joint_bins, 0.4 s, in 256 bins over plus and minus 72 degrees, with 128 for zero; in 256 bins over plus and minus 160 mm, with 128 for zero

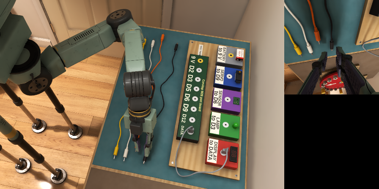R joints -50 91 65 120 77 86 -157, 646 -150 921, 14 -39 -91, 98 -6 18, 21. Torso joints 570. Base. Camera 712 -429 1786, -11 47 -88, 98 21 -1

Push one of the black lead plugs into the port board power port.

127 123 135 130 136 125 129 45 127 128 128 128
